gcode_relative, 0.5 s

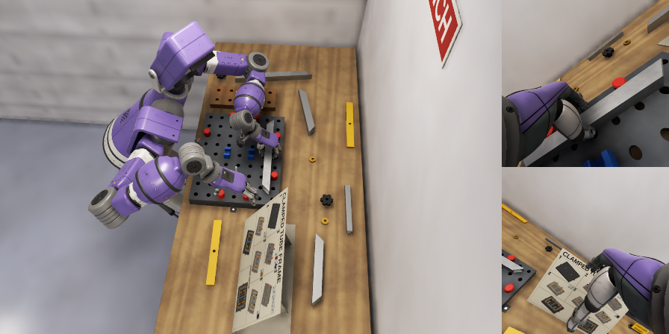R 346 -381 367, 0 0 -100, 100 0 0, 96, tips 15 -12 123, 21 106 124, 4 106 125, -13 107 122. L 423 1 62, 1 3 -100, -100 -1 -1, 24, tips 16 -26 124, 24 -65 125, 7 -65 125, -11 -43 56. Base. Camera 491 -1074 1529, -8 56 -82, 99 10 -2

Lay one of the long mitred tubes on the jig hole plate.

T2 G91 G1 X0.3 Y-0.2 Z7.8 A0.0 B0.0 C0.0 S27.2
T2 M100 (thumb) -2.5 32.6 11.8
T2 M100 (index) 2.2 -16.7 5.2
T2 M100 (middle) 1.0 -18.0 6.9
